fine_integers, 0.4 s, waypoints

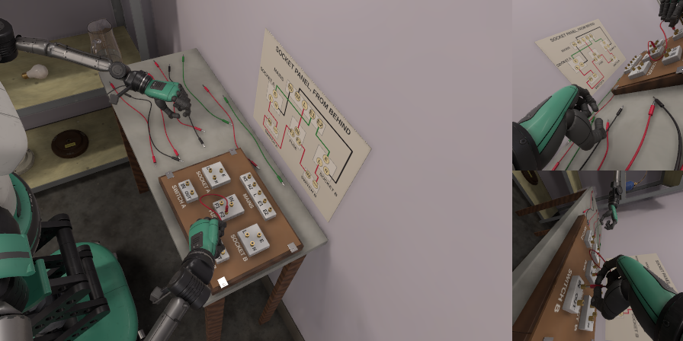R 507 -235 80, 66 10 -75, 8 97 21, 0, tips 17 37 107, 20 54 109, 7 45 63, -10 44 56, -22 42 51. L 585 178 62, 40 -41 -82, -58 58 -57, 6, tips 18 -32 107, 18 -62 108, 6 -44 75, -10 -40 66, -21 -39 60. Base. Camera 332 -565 900, 35 46 -82, 87 -48 10
50725,-23460,8036,1937,24195,2179,0,1660,3707,10651,2019,5429,10853,657,4520,6294,-998,4356,5590,-2203,4154,5068,58470,17776,6234,-10676,25920,-8111,587,1764,-3201,10665,1844,-6186,10803,640,-4390,7459,-990,-4000,6648,-2142,-3901,5983,0,0,0

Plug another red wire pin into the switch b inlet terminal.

50725,-23560,6712,1940,24211,2178,0,1860,5007,9951,2119,4229,10053,657,4524,6289,-1006,4372,5572,-2115,4154,5155,58467,17773,6211,-10680,25924,-8112,564,1758,-3194,10666,1841,-6201,10811,639,-4392,7467,-992,-4002,6670,-2174,-3904,5945,-1,2,3
